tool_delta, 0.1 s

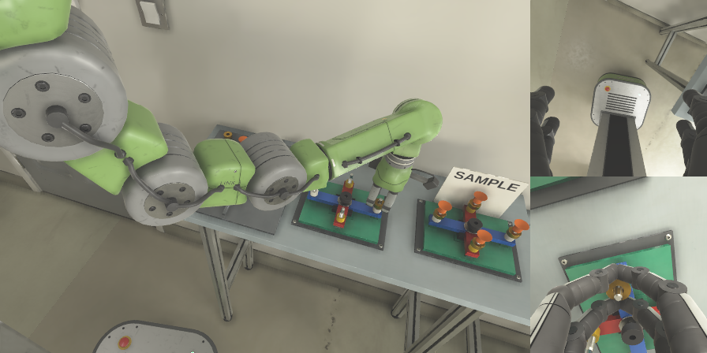R 279 650 506, -1 100 1, -52 0 -85, 0, tips 19 -4 146, 18 2 145, -18 4 146, -18 -2 145. L -431 552 646, 0 100 0, 100 0 2, 126, tips 18 74 147, 18 -74 147, -18 -74 147, -18 74 147. Base. Camera 721, 0 74 67, 100 0 0

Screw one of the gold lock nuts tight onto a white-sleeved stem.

R500501499500500557500t499510495i500487493m500484492r500514493 L500500500
